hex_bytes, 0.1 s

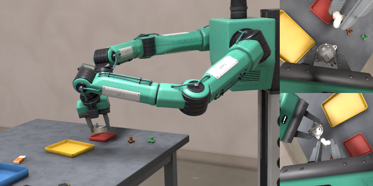R -163 386 1683, -7 87 -49, -57 37 73, 24. L -166 441 1610, 15 90 40, 99 -15 -2, 49. Camera 1381, -1 19 98, 100 5 0

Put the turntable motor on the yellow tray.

84780882E7BD84A797FFF86D7FC81F7F97F27F9A5A
